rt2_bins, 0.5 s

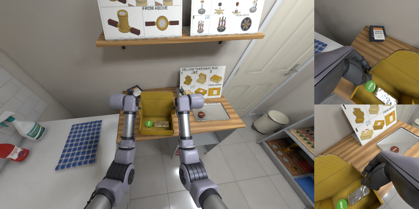R 685 -123 197, 16 64 -75, 59 -67 -45, 8, tips 15 34 124, 21 57 126, 5 56 125, -11 54 121, -29 51 109. L 684 129 198, 17 -64 -75, -59 -68 45, 8, tips 15 -34 124, 21 -57 126, 5 -56 125, -11 -54 121, -29 -52 109. Base. Head 0 50. Camera 237 0 766, 64 0 -77, 0 -100 0

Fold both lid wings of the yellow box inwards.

0 123 143 129 135 131 139 176 128 117 128 129 140 127 128 138 130 127 138 128 125 140 128 123 113 129 121 130 118 173 129 140 129 129 115 128 128 118 128 127 118 129 127 119 128 128 128 128 128 128
